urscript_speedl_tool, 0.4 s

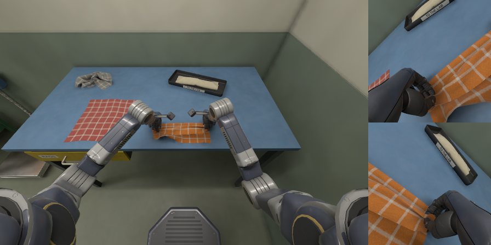R 114 585 426, 0 99 -14, -3 14 99, 0, tips 16 44 122, 20 58 125, 4 55 124, -12 52 122, -27 54 109. L -133 585 411, -1 99 -14, -4 -14 -99, 0, tips 16 -43 122, 20 -57 125, 4 -57 125, -12 -53 122, -27 -55 109. Base. Head 0 52. Camera 1462, 0 79 61, 100 0 0

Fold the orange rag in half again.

speedl(in_tool([0.001, -0.074, 0.009, 0.00, 0.00, 0.00]), a=5) # right
rq_move(255) # right
set_thumb([0.000, 0.000, 0.000]) # right
set_index([0.000, 0.000, 0.000]) # right
set_middle([0.000, 0.000, 0.000]) # right
set_ring([0.000, 0.000, 0.000]) # right
set_little([0.000, 0.000, 0.000]) # right
speedl(in_tool([0.003, 0.074, 0.010, 0.00, 0.00, 0.00]), a=5) # left
rq_move(255) # left
set_thumb([0.000, 0.000, 0.000]) # left
set_index([0.000, 0.000, 0.000]) # left
set_middle([0.000, 0.000, 0.000]) # left
set_ring([0.000, 0.000, 0.000]) # left
set_little([0.000, 0.000, 0.000]) # left
set_base([0.000, 0.000, 0.000])
set_head([0.00, 0.00])
